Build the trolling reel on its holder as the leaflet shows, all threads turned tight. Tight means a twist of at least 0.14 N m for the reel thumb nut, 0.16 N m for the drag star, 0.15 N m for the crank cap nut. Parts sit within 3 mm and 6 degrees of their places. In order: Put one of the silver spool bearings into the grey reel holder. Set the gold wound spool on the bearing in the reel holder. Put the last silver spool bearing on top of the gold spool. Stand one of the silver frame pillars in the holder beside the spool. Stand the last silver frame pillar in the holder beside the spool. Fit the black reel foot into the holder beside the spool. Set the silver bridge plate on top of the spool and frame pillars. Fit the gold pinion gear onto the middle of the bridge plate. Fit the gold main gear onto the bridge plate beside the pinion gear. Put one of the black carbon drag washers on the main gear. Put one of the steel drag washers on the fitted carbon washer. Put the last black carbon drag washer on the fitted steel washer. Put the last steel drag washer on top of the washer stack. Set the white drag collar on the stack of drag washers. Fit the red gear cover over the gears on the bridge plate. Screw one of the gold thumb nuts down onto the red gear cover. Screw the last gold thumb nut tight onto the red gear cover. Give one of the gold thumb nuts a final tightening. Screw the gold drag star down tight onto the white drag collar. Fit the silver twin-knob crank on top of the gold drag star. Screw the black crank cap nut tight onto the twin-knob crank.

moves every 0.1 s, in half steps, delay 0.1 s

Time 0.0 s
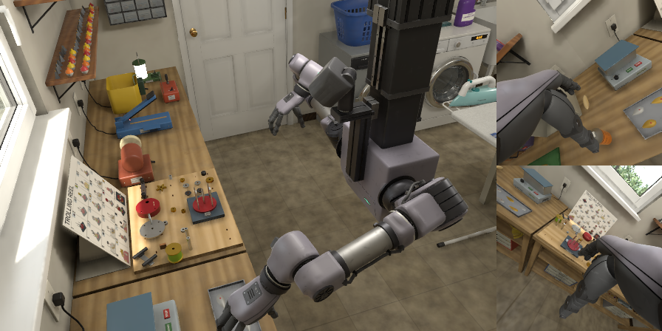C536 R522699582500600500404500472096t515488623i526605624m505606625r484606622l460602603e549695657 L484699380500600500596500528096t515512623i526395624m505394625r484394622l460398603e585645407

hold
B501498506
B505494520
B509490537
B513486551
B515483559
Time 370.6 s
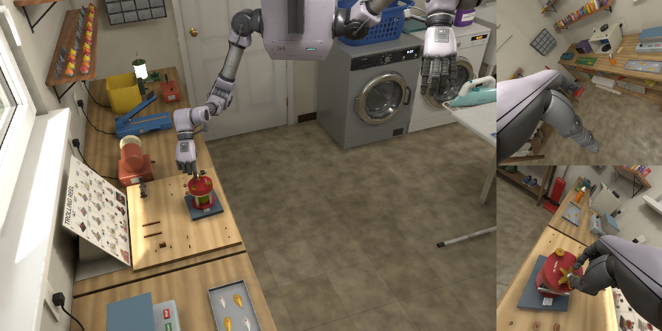C536 R427737569501600497506497400005t517535624i522566626m505544575r489540566l473538560e452706669 L609622505500600500524500597096t515512623i526395624m505394625r484394622l460398603e637567606

Rt499503500
Rt499503500
Rt500503500
hold
Rt501501501
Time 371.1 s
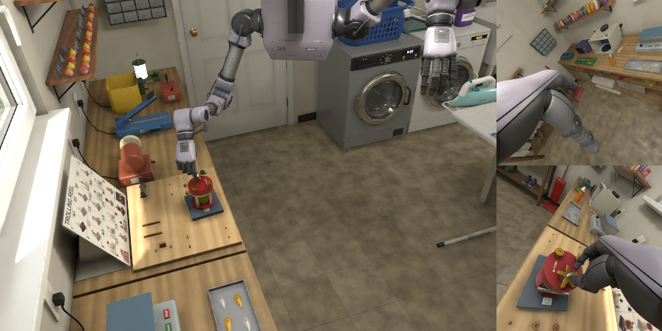C536 R427737569500600497506497400000t514540624i522566626m505544575r489540566l473538560e452706669 L609622505500600500524500597096t515512623i526395624m505394625r484394622l460398603e637567606

Rt501501501
hold
Rt501500500i500496500
Rt502506497i499489497m500500497r500500498l500500498
Rt503512495i499484495r500500497l500500497
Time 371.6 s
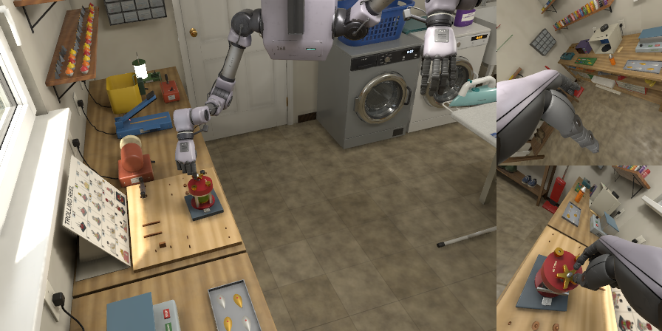C536 R427737569500600497506497400000t514544623i522565626m505544575r489540566l473538560e452706669 L609622505500600500524500597096t515512623i526395624m505394625r484394622l460398603e637567606

Rt502509497i499488496m500500497r500500497
Rm500500497r500500497l500500498
Ri499491497m500500497r500500497l500500498
R505520511504502500500t501503499i499489497m500500497r500500497l500500498
R504520514504512500500t501504498i499488496m500500497r500500497l500500498
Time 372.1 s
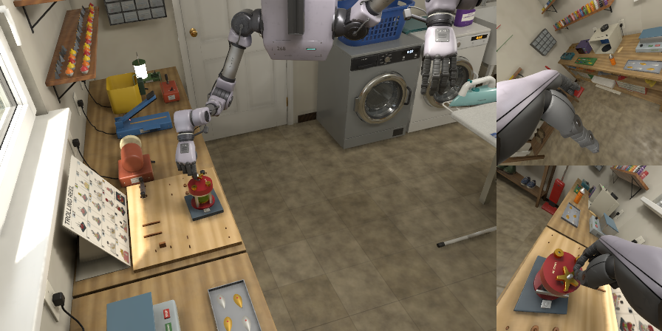C536 R427738568501600495506495400000t516552620i522561624m505544569r489540562l473538556e453706669 L609622505500600500524500597096t515512623i526395624m505394625r484394622l460398603e637567606

R504520514504524500500t501505498i499487496m500500497r500501497l500501498
R504520516506542499500m500500497l500501498
R504520518506558499500t501505498m500500497r500501498l500501498
R506522517506570499500r500501498l500501498
R508522517504576498500m500501498
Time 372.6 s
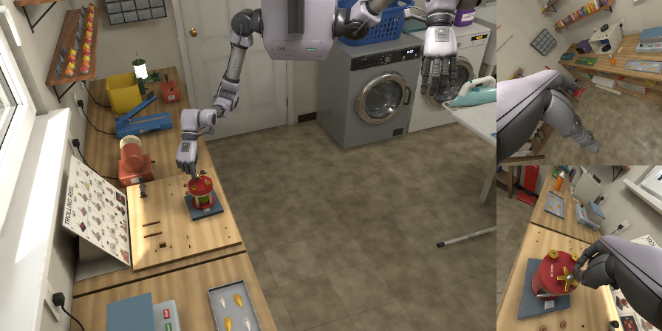C536 R427738569499600495476495403000t516552620i522561624m505544565r488541557l473539553e461709669 L609622505500600500524500597096t515512623i526395624m505394625r484394622l460398603e637567606

R512522517504578498500r500501499l500501499
R512520517506574497500
R512520513506548499500
hold
hold
